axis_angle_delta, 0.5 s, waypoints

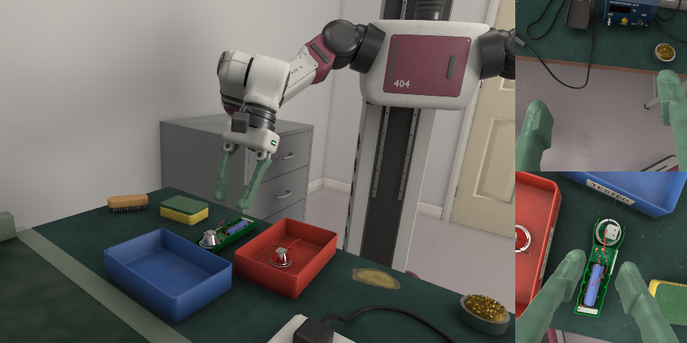R 508 -376 746, 33 -20 -92, -38 -92 6, 32. L 532 227 875, 64 -32 -70, -21 -95 25, 100. Camera 1060 -255 966, -95 -14 -30, -16 99 5

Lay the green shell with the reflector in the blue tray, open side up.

right position: -2.2 1.3 -0.6; rotation: -0.70 0.67 -0.26 6.7; gripper: 4.6
left position: 0.0 0.0 0.0
